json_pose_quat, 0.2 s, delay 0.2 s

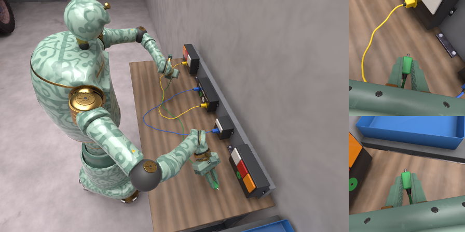R 519 -495 96, 26 -69 -68, -91 -41 7, 16. L 522 251 96, 44 54 -71, 77 -64 -1, 16. Base. Camera 240 -744 886, 19 62 -76, 97 -23 6
{"right": {"position": [0.519, -0.495, 0.096], "rotation": [0.246, 0.776, -0.486, 0.318], "gripper": 0.016}, "left": {"position": [0.522, 0.251, 0.096], "rotation": [0.163, -0.839, -0.392, -0.341], "gripper": 0.016}, "base": [0.000, 0.000, 0.000]}

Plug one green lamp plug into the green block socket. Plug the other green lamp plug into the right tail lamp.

{"right": {"position": [0.545, -0.489, 0.120], "rotation": [0.220, 0.840, -0.355, 0.346], "gripper": 0.000}, "left": {"position": [0.549, 0.208, 0.121], "rotation": [0.120, -0.878, -0.295, -0.356], "gripper": 0.000}}
